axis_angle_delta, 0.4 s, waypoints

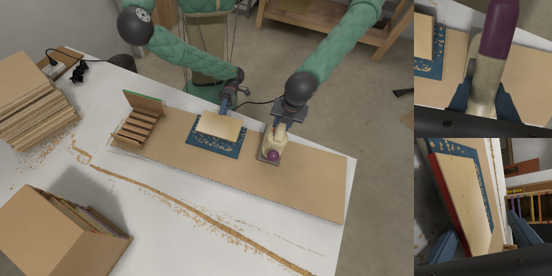R 731 16 859, 86 -40 -30, 28 -13 95, 74. L 893 217 989, 0 0 -100, 42 91 0, 34. Base. Camera 1306 -76 1669, -49 1 -87, 8 100 -3

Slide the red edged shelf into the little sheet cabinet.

right position: 0.0 0.0 0.2; rotation: 0.65 -0.76 -0.05 0.1; gripper: 1.3
left position: 0.0 0.0 0.4; rotation: 0.56 -0.24 -0.79 0.3; gripper: 2.4
base: 0.0 0.0 0.0
